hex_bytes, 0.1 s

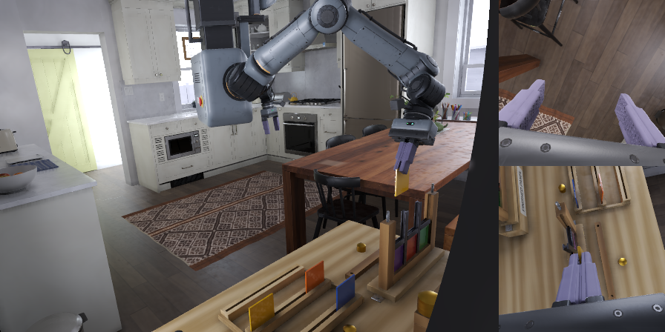R 358 249 795, -41 85 -35, -65 0 76, 3. L 105 301 1831, 12 99 -6, -58 2 -81, 94. Base. Camera 520, -2 26 96, 100 8 0

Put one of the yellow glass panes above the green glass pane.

75E78379D800800800FFF800800800800800800000800800800
